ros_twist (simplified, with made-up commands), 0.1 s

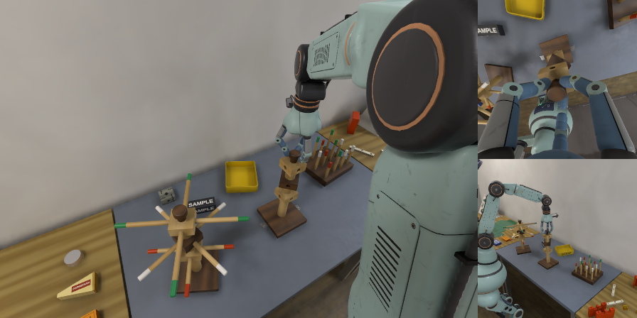R 393 -201 312, 0 0 -100, -73 -69 0, 24, tips 0 -20 145, 17 3 145, -12 19 145. Base. Head -29 42. Camera 47 170 730, 65 -35 -67, -48 -88 0

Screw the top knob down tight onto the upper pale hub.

twist: {linear: {x: -0.006, y: 0.009, z: 0.006}, angular: {x: 0.00, y: -0.01, z: 0.11}}
gripper: {position: 0.010}
thumb: {thumb_x: -0.005, thumb_y: -0.109, thumb_z: 0.055}
index: {index_x: 0.144, index_y: -0.028, index_z: 0.070}
middle: {middle_x: -0.066, middle_y: 0.180, middle_z: 0.095}
cmd_vel: {linear: {x: 0.000, y: 0.000}, angular: {z: 0.00}}
head: {pan: 0.00, tilt: 0.00}
